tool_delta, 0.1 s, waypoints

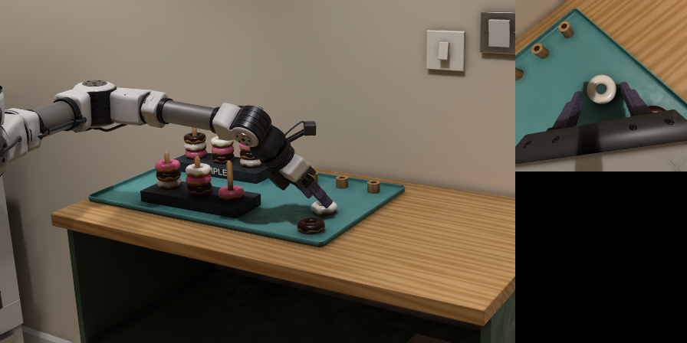R 95 580 1693, 58 77 27, 43 0 -90, 65. Camera 624, -1 29 96, 100 5 0

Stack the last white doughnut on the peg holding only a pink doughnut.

R499500519500500499497
